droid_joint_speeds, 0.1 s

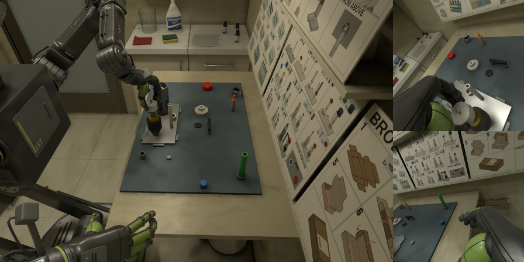R joints 74 97 -67 118 -48 41 -154, 401 -280 180, -1 82 -57, 100 1 -1, 96, tips 15 -12 123, 21 106 124, 4 106 125, -13 107 122, -28 104 102. L joints 134 28 -113 121 100 -99 141, 392 151 163, 1 -3 -100, -52 -86 2, 33, tips 15 -20 124, 23 -69 126, 6 -68 125, -10 -42 56, -22 -41 51. Torso joints 342. Base. Camera 563 -555 674, -2 74 -67, 100 2 0

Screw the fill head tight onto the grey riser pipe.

[0.00, 0.00, 0.00, 0.00, 0.00, 0.00, 0.00, 0.00, 0.000, 0.000, 0.000, 0.000, 0.000, 0.000, 0.000, 0.000, 0.000, 0.000, 0.000, 0.000, 0.000, 0.000, 0.000, -0.02, -0.02, -0.01, 0.00, -0.01, 0.01, 0.02, 0.80, 0.000, 0.000, 0.000, 0.000, 0.000, 0.000, 0.000, 0.000, 0.000, 0.000, 0.000, 0.000, 0.000, 0.000, 0.000, 0.000, 0.000, 0.000, 0.00]
